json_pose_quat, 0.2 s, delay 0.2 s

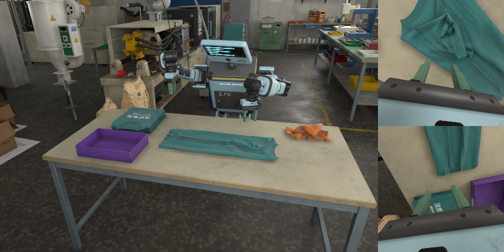R 603 -305 284, 1 1 -100, 100 0 1, 50. L 646 170 153, 0 -1 -100, 41 -91 1, 50. Base. Camera 2098 219 788, -87 -25 -43, -26 96 -3
{"right": {"position": [0.603, -0.305, 0.284], "rotation": [0.001, -0.708, -0.706, -0.005], "gripper": 0.050}, "left": {"position": [0.646, 0.170, 0.153], "rotation": [0.003, 0.977, 0.211, -0.001], "gripper": 0.050}, "base": [0.000, 0.000, 0.000]}

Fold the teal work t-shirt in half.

{"left": {"rotation": [0.003, 0.978, 0.210, -0.001]}, "base": [0.023, -0.028, -0.086]}
